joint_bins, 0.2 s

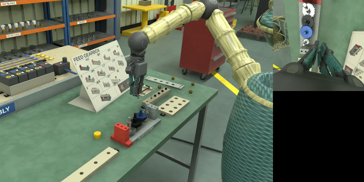R joints 140 35 55 115 -54 -75 1, 614 -99 988, 0 -1 -100, 87 -48 0, 7. Torso joints 452. Base. Camera 304 977 1527, 25 -87 -44, -95 -30 4

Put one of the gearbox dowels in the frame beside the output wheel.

124 111 134 121 133 133 137 0 128 128 128 128
